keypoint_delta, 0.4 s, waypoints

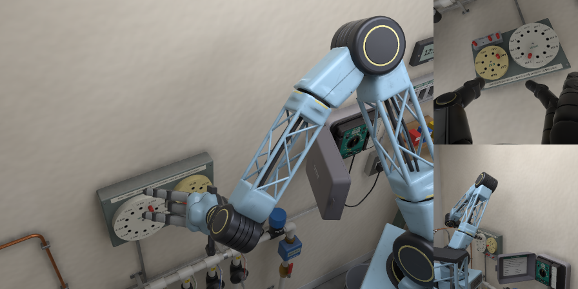R -69 891 759, -38 55 74, -92 -28 -27, 85, tips 0 -56 176, 30 122 159, 0 53 178, -30 122 159. Base. Camera 2216, 0 67 74, 100 0 0

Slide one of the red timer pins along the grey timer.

R471526491495485510510542474t500502500i500503497m500499500r500503497
